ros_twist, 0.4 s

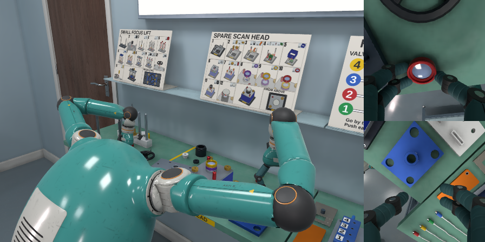R 369 -418 154, 1 0 -100, 71 -71 1, 48, tips 0 -33 145, 12 32 147, -12 32 146. L 331 302 19, -19 5 -98, -25 -97 0, 35, tips 0 23 145, 12 -31 146, -12 -25 146. Base. Camera -390 -673 651, 72 61 -34, 65 -76 0

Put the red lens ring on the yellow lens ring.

right_twist: {linear: {x: 0.000, y: 0.000, z: 0.000}, angular: {x: 0.00, y: 0.00, z: 0.00}}
right_gripper: {position: 0.048}
right_thumb: {thumb_x: 0.000, thumb_y: 0.000, thumb_z: 0.000}
right_index: {index_x: 0.000, index_y: 0.000, index_z: 0.000}
right_middle: {middle_x: 0.000, middle_y: 0.000, middle_z: 0.000}
left_twist: {linear: {x: 0.017, y: -0.067, z: 0.050}, angular: {x: -0.01, y: 0.05, z: 0.23}}
left_gripper: {position: 0.020}
left_thumb: {thumb_x: 0.000, thumb_y: 0.000, thumb_z: 0.000}
left_index: {index_x: 0.000, index_y: 0.000, index_z: 0.000}
left_middle: {middle_x: 0.000, middle_y: 0.000, middle_z: 0.000}
cmd_vel: {linear: {x: 0.000, y: 0.000}, angular: {z: 0.000}}
